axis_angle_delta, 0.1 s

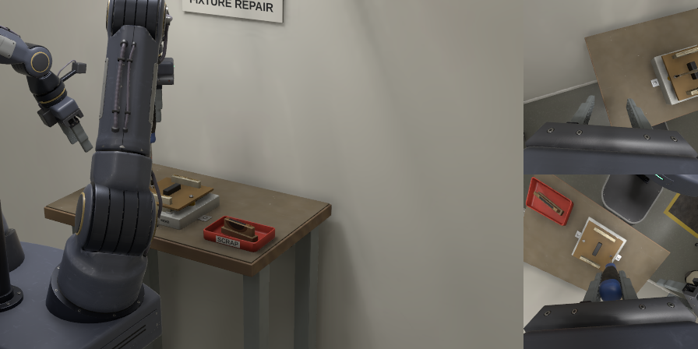R 471 52 209, 0 1 -100, -58 81 0, 29. L 461 245 119, 39 -16 -91, -37 -93 0, 58. Base. Camera -914 -1062 769, 80 48 -37, 52 -86 0

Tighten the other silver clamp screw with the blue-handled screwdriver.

right position: 0.0 0.1 -0.5; rotation: 0.00 0.00 -1.00 29.0; gripper: 0.0
left position: 0.0 0.0 0.0
base: 0.0 0.0 0.0
